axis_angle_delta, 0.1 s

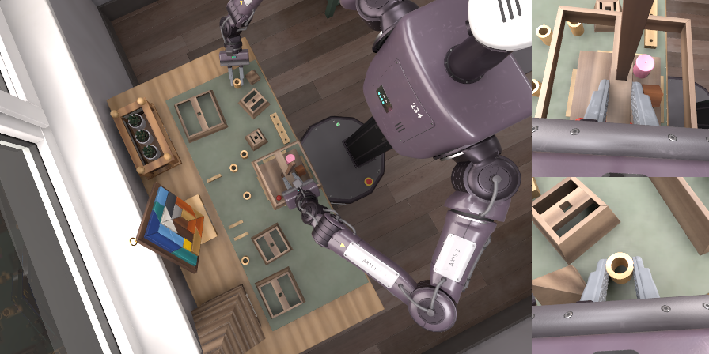R 398 -436 38, 27 66 -70, 92 -38 0, 28. L 395 18 155, 0 -67 -75, -100 0 0, 25. Base. Camera 520 84 1191, -5 -11 -99, -90 44 0

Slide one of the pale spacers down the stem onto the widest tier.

right position: 0.0 0.0 0.0; gripper: 0.0
left position: 0.0 0.0 0.0; rotation: -0.47 -0.42 0.77 0.1; gripper: 3.6
base: 0.0 0.0 0.0
